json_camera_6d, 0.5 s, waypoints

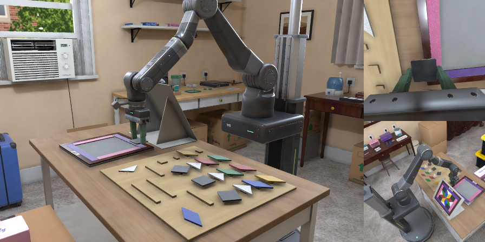R -169 68 1195, 1 97 25, -64 -18 74, 53. Base. Camera 428, 0 -97 -25
{"arm": {"position": [-0.169, 0.068, 1.195], "rotation": [-0.765, 0.166, -0.622, -0.644, -0.183, 0.743], "gripper": 0.053}, "base": [0.000, 0.000, 0.000]}

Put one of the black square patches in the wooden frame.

{"arm": {"position": [-0.218, 0.078, 1.253], "rotation": [-0.751, 0.163, -0.641, -0.661, -0.187, 0.727], "gripper": 0.050}, "base": [0.000, 0.000, 0.000]}
